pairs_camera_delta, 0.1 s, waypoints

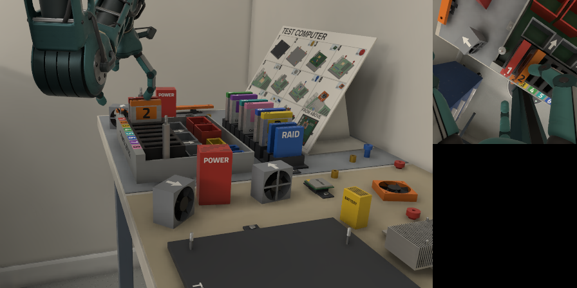R -214 -121 992, -4 87 50, 34 48 -81, 136, tips 0 -116 131, 48 28 151, -50 29 152. Base. Camera 331, 3 -95 -32

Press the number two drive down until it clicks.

position x=+3 y=-9 z=-3 rotation rx=-0.6 ry=-1.6 rz=+2.6 grip=-5 thumb thumb_x=+0 thumb_y=+0 thumb_z=+1 index index_x=-5 index_y=-3 index_z=+5 middle middle_x=+0 middle_y=+0 middle_z=+0 | base forward=+0 left=+0 turn_left=+0.0
